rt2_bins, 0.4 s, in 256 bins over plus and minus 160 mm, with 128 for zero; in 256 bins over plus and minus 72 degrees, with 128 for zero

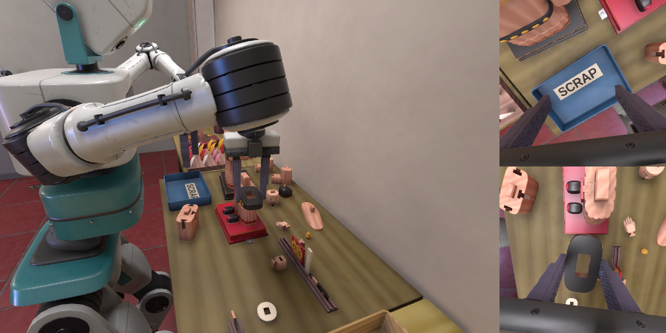R 403 -128 172, 0 -1 -100, 99 -13 0, 55. L 297 218 157, 0 0 -100, -39 -92 0, 110. Base. Camera 199 -684 518, 31 86 -41, 94 -33 1

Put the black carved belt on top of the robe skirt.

0 142 191 161 128 128 139 165 128 128 128 128 128 128 36 128 128 128
